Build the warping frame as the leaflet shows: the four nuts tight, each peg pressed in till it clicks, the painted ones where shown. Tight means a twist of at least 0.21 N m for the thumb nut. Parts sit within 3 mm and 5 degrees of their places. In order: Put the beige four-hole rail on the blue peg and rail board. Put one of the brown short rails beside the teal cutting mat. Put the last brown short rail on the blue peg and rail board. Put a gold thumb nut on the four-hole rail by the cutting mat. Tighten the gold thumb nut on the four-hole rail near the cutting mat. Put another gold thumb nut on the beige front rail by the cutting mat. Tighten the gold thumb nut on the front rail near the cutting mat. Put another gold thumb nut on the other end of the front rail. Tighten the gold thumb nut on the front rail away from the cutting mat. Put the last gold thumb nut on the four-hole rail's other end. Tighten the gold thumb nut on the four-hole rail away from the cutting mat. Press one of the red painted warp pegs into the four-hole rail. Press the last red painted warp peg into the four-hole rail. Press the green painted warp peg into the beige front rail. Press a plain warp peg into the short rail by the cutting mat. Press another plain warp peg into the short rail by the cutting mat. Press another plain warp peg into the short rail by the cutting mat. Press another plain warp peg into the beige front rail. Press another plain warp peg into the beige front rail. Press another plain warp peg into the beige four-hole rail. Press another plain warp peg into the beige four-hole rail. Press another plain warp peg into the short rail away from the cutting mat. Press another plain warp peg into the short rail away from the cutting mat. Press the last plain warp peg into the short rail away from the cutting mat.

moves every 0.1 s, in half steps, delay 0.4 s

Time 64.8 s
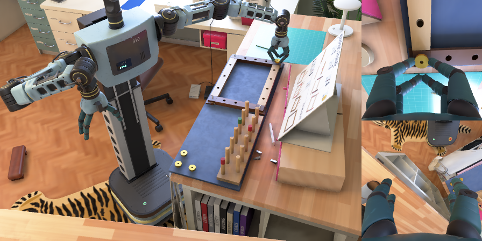C543 R410708473500600500578500562112t519434631i519566631m481566631r481434631e340684488 L598770643500600500410500544021t519518630i519481631m481495626r481507627e523702655

L503500476500660500500i500520492r500494497
L497500476500662500500t500489496
L491500476499662499500i500519493m500505498r500495498
L485500478499662499500
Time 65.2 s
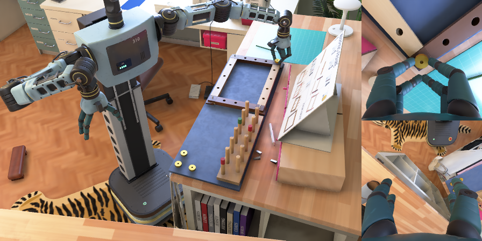C543 R410708473500600500578500562112t519434631i519566631m481566631r481434631e340684488 L600770641500600500461500592021t519518630i519481631m481495626r481507627e525703651

L481502482500660500500
L478500485500660500500
L475500490500660500500t500490497i500518493m500504498r500495498
L473500495500660500500r500496498
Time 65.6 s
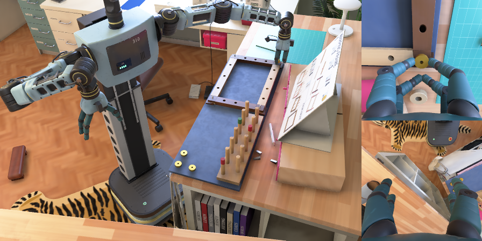C543 R410708473500600500578500562112t519434631i519566631m481566631r481434631e340684488 L600770637499600500547501588022t518518630i519481631m481495627r481507627e525704649

L473500500500660500500
L473502506500662500500i500517494m500503499
L475502512500662500500
L477500516500662500500t500491497i500516494r500497499
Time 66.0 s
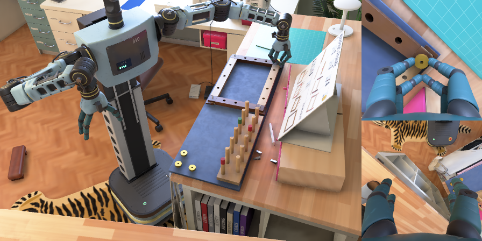C543 R410708473500600500578500562112t519434631i519566631m481566631r481434631e340684488 L597770634499600500598501519022t519518630i519481631m481495627r481507627e524703652

L482500519500660500500m500502499
L486500523500660500500r500498499
L492502524500660500500i499515495
L496500525500660500500
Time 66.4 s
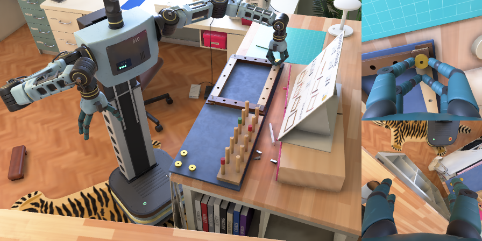C543 R409708473500600500578500562112t519434631i519566631m481566631r481434631e340684488 L593770635500600501576501435022t519519630i519481631m481494627r481507627e522701657

L503500524500662500500
L507500523500662500500
L512502519500662500500
L516502515500660500500
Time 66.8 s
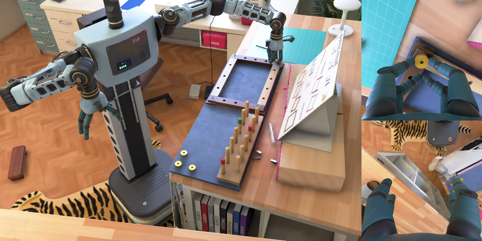C543 R410708473500600500578500562112t519434631i519566631m481566631r481434631e340684488 L591770639501600501497501400022t519519630i519481631m481494627r481508627e520699660

L518502511500652500500t500494498i499512496m500501499r500498499
L514500506500614500500t500498500i500504499m500501500r500499500
L506500503500560500500t500501500i500499500m500499500r500501500
L493500501501482499500t500503500i500497500m500497500r500503500
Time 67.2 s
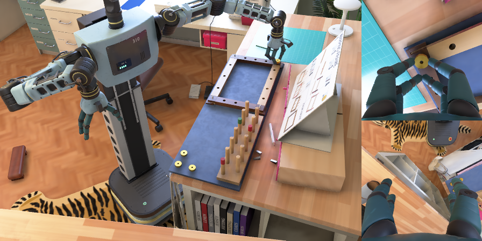C543 R410708473500600500578500562112t519434631i519566631m481566631r481434631e340684488 L593770642501600500420500440022t519519630i519480631m481494627r481508627e520699660

L483500496501414499500t500505500i500495500m500495500r500505500
L479500492500370500500t500506500i500495500m500487502r500511502
L477500486500350500500t500502500i500497500m500487503r500512503
L481502482500342500500i500500499m500488503r500510503
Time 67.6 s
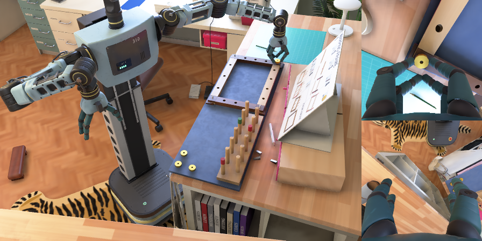C543 R410708473500600500578500562112t519434631i519566631m481566631r481434631e340684488 L595770643500600499400500492025t519520631i519479631m481493627r481508628e521701657

L484502479500340500500t500499500i500501500r500507502
L490500477500338500500
L494500476500338500500m500497501
L500500476500340500500
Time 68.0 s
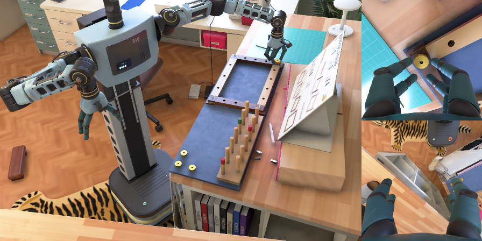C543 R409708473500600500578500562112t519434631i519566631m481566631r481434631e340684488 L592770642501600500427501431034t519525631i519474631m481482629r481519629e520699660

L505502476500340500500r500501500
L511502479499340499500
L516502482499338499500
L519500488500340500500e512510478
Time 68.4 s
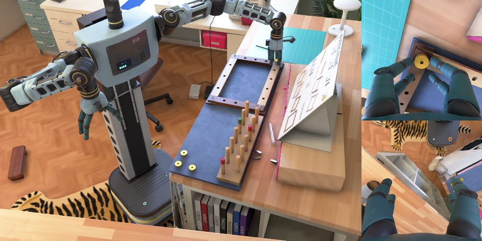C543 R410708473500600500578500562112t519434631i519566631m481566631r481434631e340684488 L591770638500600501509501400033t519524631i519475631m481476631r481523631e520699660

L520500492500340500500e515508475
L523500498500340500500e515502472
L521500502500340500500e517500474
L521500508500340500500e512498475
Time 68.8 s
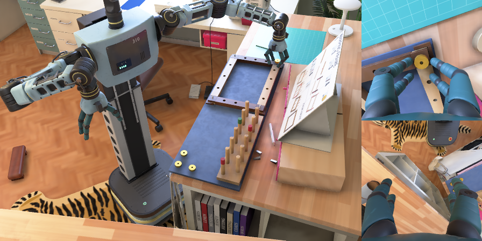C543 R410708473500600500578500562112t519434631i519566631m481566631r481434631e340684488 L593770635500600500583501444033t519524631i519475631m481476631r481524631e522701657

L518500514500340500500
L515500519501338499500
L510500523503338500500
L506500524500340500500
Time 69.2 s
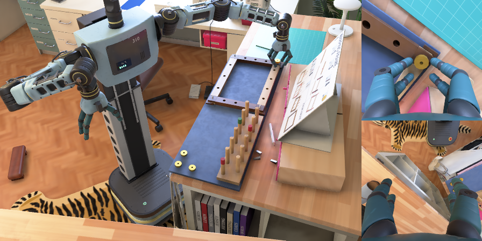C543 R410708473500600500578500562112t519434631i519566631m481566631r481434631e340684488 L597770634499600500596501529033t519524631i519475631m481475631r481524631e524703652

L500500524500340500500
L495502524500340500500
L489502524500340500500t500496500i500505500m500505500r500495500
L483500520500340500500
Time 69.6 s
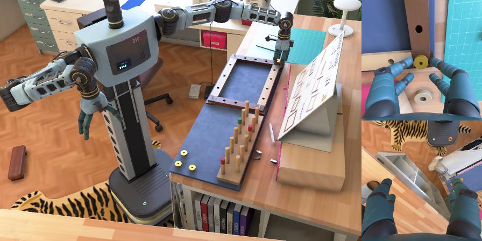C543 R410708473500600500578500562112t519434631i519566631m481566631r481434631e340684488 L600770637499600500536500593033t519524631i519475631m481475631r481524631e525703649

L481500518500348500500t500496500i500505500m500505500
L484500512500388500500i500501500m500501500r500499500
Lt500497499i500508497m500507498r500493498
Lt500491497i500519493m500516494r500484494
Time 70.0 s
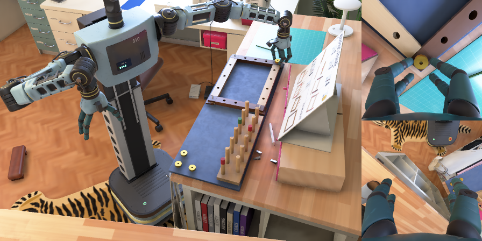C543 R410708473500600500578500562112t519434631i519566631m481566631r481434631e340684488 L599770641500600500451500587029t519522631i519477631m481477631r481522631e525703651

Lt500485494i500527488m500524489r500476489
Lt500485494i500525489r500481491
Lt500483494i500526489m500513494
L497500500500508500500r500489495
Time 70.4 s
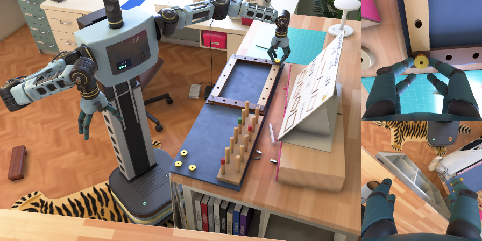C543 R409708473500600500578500562112t519434631i519566631m481566631r481434631e340684488 L598770643500600500412500547025t519520631i519479631m481481631r481519631e523702654

L503500497500548500500m500511495
L509500492500596500500
L513500485500634500500t500485495i500525490m500509496r500490496
L512500481499652499500t500487496i500523491m500508497r500492497
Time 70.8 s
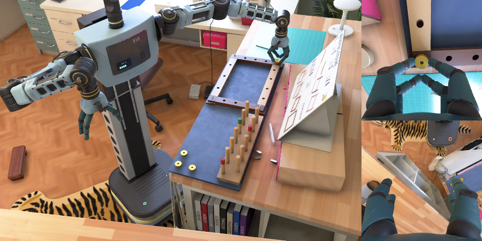C543 R410708473500600500578500562112t519434631i519566631m481566631r481434631e340684488 L598770643500600500410500544021t519518630i519481631m481495626r481506626e523702654

L508500476499658499500t500488496i500521492m500506497r500494497
L503500476500660500500t500490496i500518493m500504498r500497498
L497500476500662500500t500491497i500515495m500501499r500499500
L491502476500662500500t500493498i500513496m500499500r500501500
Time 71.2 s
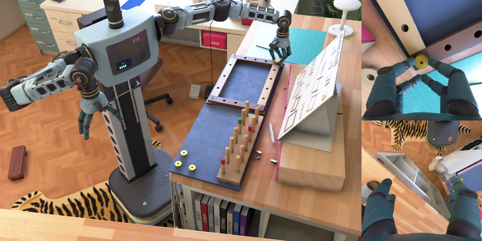C543 R410708473500600500578500562112t519434631i519566631m481566631r481434631e340684488 L599770641500600500443500582021t519518630i519481631m481494627r481506627e524703652

L485502478500662500500i500512496
L481500482499660499500r500501500
L478500485499660499500t500492498i500513496m500501500r500499500
L475500490499660499500t500491497i500515495m500502499r500498499
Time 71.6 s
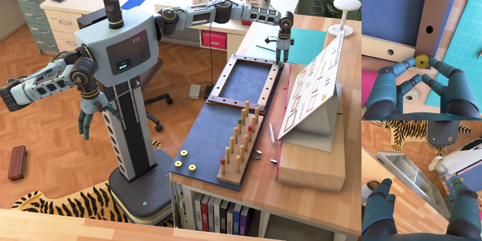C543 R410708473500600500578500562112t519434631i519566631m481566631r481434631e340684488 L600770638499600500528501596022t519519630i519481631m481493627r481507627e526704649

L473500495500660500500m500503499
L473502500500660500500m500502499
L473502506500662500500i500514496m500501500r500499500
L475500512500662500500
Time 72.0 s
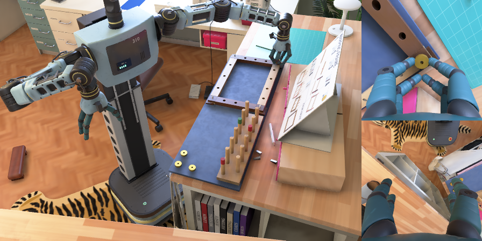C543 R410708473500600500578500562112t519434631i519566631m481566631r481434631e340684488 L598770635499600500592501538022t519519631i519480631m481493627r481508627e525703651

L478500515500662500500
L482500519500660500500t499493498i500513495m500500499r500500501
L488500522500660500500i500512496m500499500r500501500
L492502524500660500500t500494498m500498500r500502500
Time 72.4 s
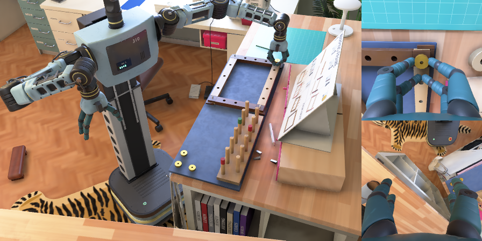C543 R410708473500600500578500562112t519434631i519566631m481566631r481434631e340684488 L594770635500600501588500452022t519519630i519480631m481493627r481507627e522701656

L497500524500660500500i500511496m500498501r500502500
L503502524500662500500t500493498i500513496m500501500r500499500
L507500523500662500500t500491497i500517494m500505498r500495498
L512500519500662500500t500490496i500518493m500506497r500494497
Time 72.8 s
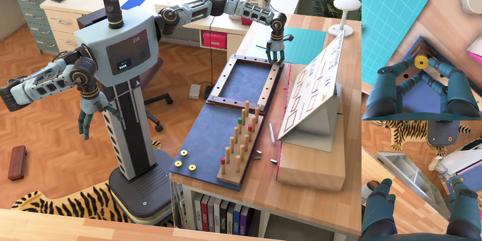C543 R410708473500600500578500562112t519434631i519566631m481566631r481434631e340684488 L591770638500600501518501402023t518519630i519480631m481492627r481508628e520699659

L515502516500660500500t500490497m500504498r500496498
L518502511500652500500t500493498i500513496m500502499r500498499
L514500506500614500500t500498500i500504499m500501500r500499500
L506500503500560500500t500501500i500499500m500499500r500501500
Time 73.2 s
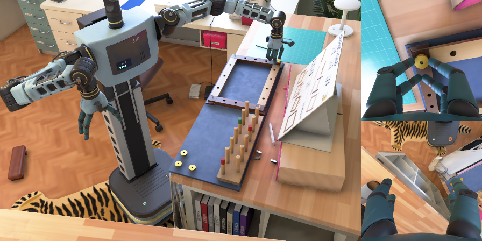C543 R410708473500600500578500562112t519434631i519566631m481566631r481434631e340684488 L592770641501600500434501425022t519519630i519480631m481493627r481507627e520699660

L493500501500482500500t500503500i500497500m500496501r500504501
L483502496500414500500t500505500i500495500m500495501r500506501
L479502492500370500500t500506500m500488502r500512502
L478500488500348500500t500502501m500488503r500512503
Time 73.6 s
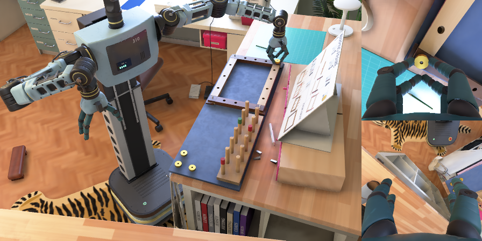C543 R410708473500600500578500562112t519434631i519566631m481566631r481434631e340684488 L595770643500600500400500491024t519519631i519480632m481493627r481507627e521701658

L480500483500342500500i500500499m500489502r500510502e491492514
L484500479500340500500t500499500m500493502r500507502e494496508
L490500477500340500500i500501500e499500501
L494500476500340500500m500497501
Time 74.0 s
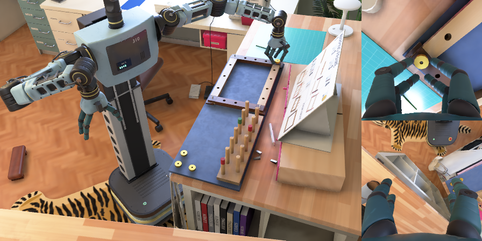C543 R410708473500600500578500562112t519434631i519566631m481566631r481434631e340684488 L593770642500600500413500450034t519525631i519475632m481486629r481515629e521700659

L500500476500340500500
L504502478500340500500r500501500
L511502479500338500500
L515502484500338500500e514508479
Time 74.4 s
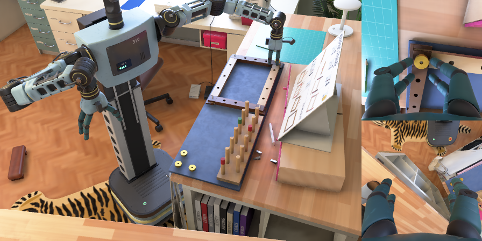C543 R410708473500600500578500562112t519434631i519566631m481566631r481434631e340685488 L591770639500600500484500401032t519524631i519475631m481477631r481523631e520699660

L518500487500338500500e515506475
L520500492500340500500e515504475
L521500497500340500500e514502474
L521500502500340500500e517504474
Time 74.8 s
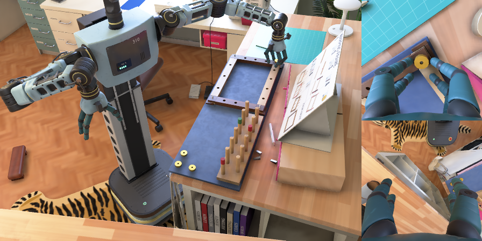C543 R410708473500600500578500562112t519434631i519566631m481566631r481434631e340685488 L593770635500600500567501426032t519524631i519476631m481476631r481524631e521701658

L521500508500340500500e514500477
L519500512501340499500
L516500518501340499500
L512500522500340500500
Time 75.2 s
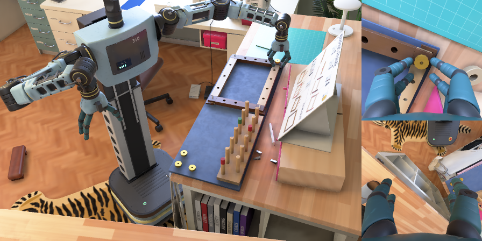C543 R410708473500600500578500562112t519434631i519566631m481566631r481434631e340684488 L596770634499600500600501506032t519524631i519476631m481476631r481524631e523702654

L506500524500340500500
L500502524500340500500
L495502524500338500500
L489502524500338500500t500495500i500506500m500505500r500495500
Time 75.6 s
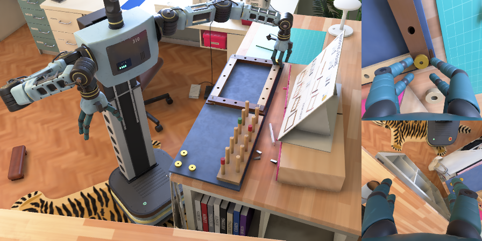C543 R410708473500600500578500562112t519434631i519566631m481566631r481434631e340684488 L599770636500600500558500582032t519524631i519476631m481476631r481524631e525703650

L485500522500340500500
L482500519500348500500t500495500i500506500m500505500r500495500
L484500512500390500500t500499500i500503499r500498500
L490500507500436500500t500493497i500513495m500511496r500490496
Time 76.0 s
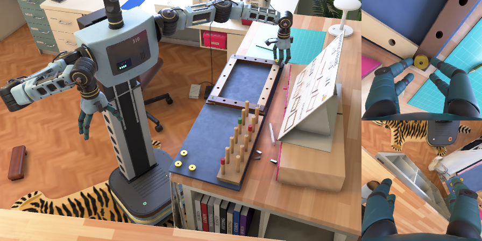C543 R410708473500600500578500562112t519434631i519566631m481566631r481434631e340684488 L600770640500600500472500596032t519524631i519476631m481476631r481524631e525703650

Lt500487495i500522491m500519492r500481492
L497500503t500486495i500523491m500519492r500481492
Lt500493497i500514495m500504498r500496498
Lt500495498i500510496m500496502r500504502
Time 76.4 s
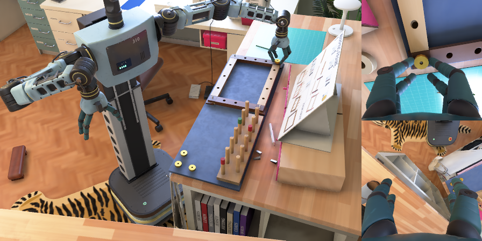C543 R409708473500600500578500562112t519434631i519566631m481566631r481434631e340684488 L598770642500600500414500551025t519520631i519479632m481481631r481519631e523702654

L499500501500508500500i500510497m500495502r500505502
L503500497500550500500m500497501r500503501
L509500492500598500500t500494498
L512500486500634500500
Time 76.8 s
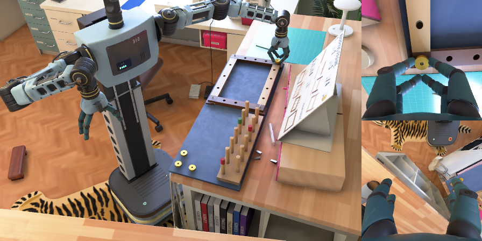C543 R410708473500600500578500562112t519434631i519566631m481566631r481434631e340684488 L598770643500600500411500545022t519519630i519481631m481493626r481507626e523702654

L511500482500652500500t499492498i500514495m500503499r500497499
L507500478499658499500t499490497i500517494m500506498r500494498
L503500476499660499500t500489496i500519492m500508497r500492497
L497500476500660500500t500487495i500522491m500508496r500492496
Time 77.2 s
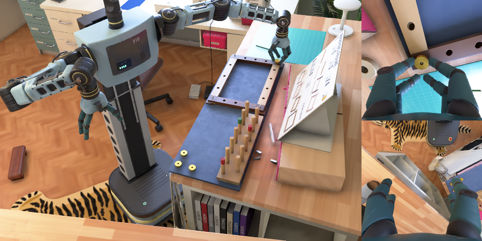C543 R410708473500600500578500562112t519434631i519566631m481566631r481434631e340684488 L599770642500600500429500570023t519519630i519480631m481490628r481511627e524703653

L491500476500660500500t500486495i500524490m500508496r500491496
L487500477500660500500i500524489m500509495
L482500481500660500500m500508496
L477500483500662500500i500523490r500493496
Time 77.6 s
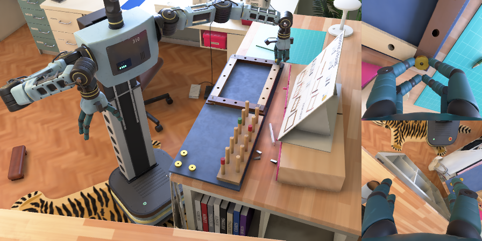C543 R410708473500600500578500562112t519434631i519566631m481566631r481434631e340684488 L600770639500600499508501600022t519519630i519481631m481494626r481507626e525704650

L475500488500662500500
L473500495500662500500
L473500500500660500500i500521491m500507497r500493497
L471500504500660500500
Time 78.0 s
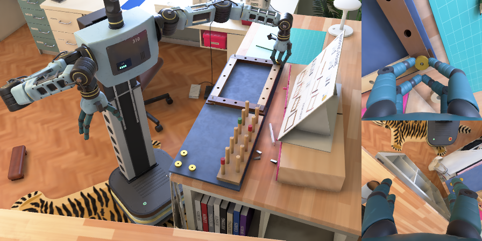C543 R410708473500600500578500562112t519434631i519566631m481566631r481434631e340684488 L598770635499600500582501557021t519519630i519482631m481494626r481506626e525704650

L474498510500660500500
L477498513499660501500
L481498518499660501500
L486500521500660500500t500487495i500521491m500506497r500494497
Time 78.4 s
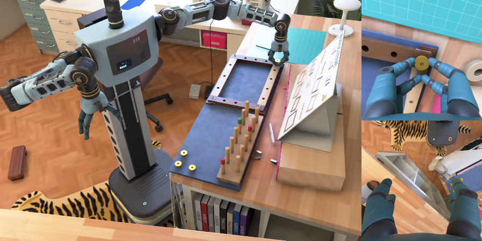C543 R410708473500600500578500562112t519434631i519566631m481566631r481434631e340684488 L595770635500600501596501471021t519519630i519482631m481494626r481506626e523702655

L490500522500660500500t500488496m500505497r500495498
L496500522500662500500i500520492
L500500524500662500500
L507500523500662500500r500495497
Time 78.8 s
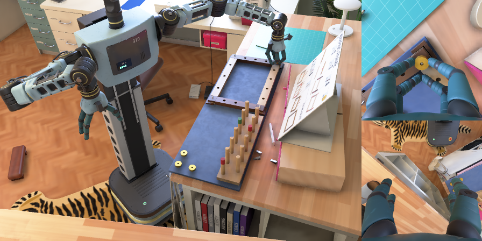C543 R410708473500600500578500562112t519434631i519566631m481566631r481434631e340684488 L592770637500600501538501407021t519518630i519481631m481494626r481506626e521700659

L510500520500660500500
L515500516500660500500
L518500514500652500500t499491497i500516494m500504498r500496498
L514500509500612500500t500497499i500505498m500501499r500499499
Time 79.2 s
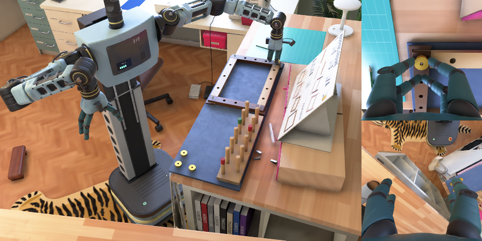C543 R410708473500600500578500562112t519434631i519566631m481566631r481434631e340684488 L592770640500600500451501413021t519518630i519481631m481494626r481506626e520699660

L505500506500560500500t500501500i500499500m500499500r500501500
L494500503500484500500t500503500i500497500m500497500r500503500
L485500498500422500500t500505500i500496500m500495501r500505501
L479500492500380500500
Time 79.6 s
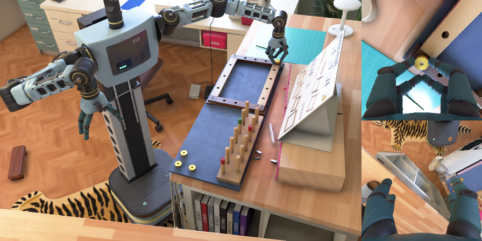C543 R410708473500600500578500562112t519434631i519566631m481566631r481434631e340684488 L595770643500600500402500480022t519519630i519481631m481494626r481506626e521700658

L479500489500360500500t500501500
L481500485500354500500m500493502r500507502
L484500482500352500500t500500501m500490503r500510503
L487500480500350500500m500490503r500510503
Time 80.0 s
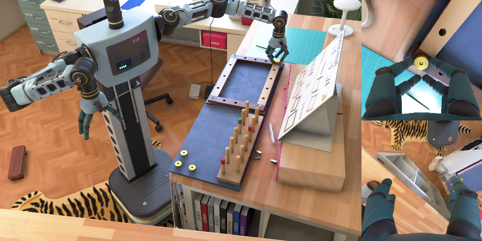C543 R410708473500600500578500562112t519434631i519566631m481566631r481434631e340684488 L594770643500600500404500472030t519523630i519477631m481490627r481510627e521701658

L491500478500350500500m500492502r500508502
L497500476500350500500t499501500
L501502477500352500500m500497501r500503501
L505502479500352500500
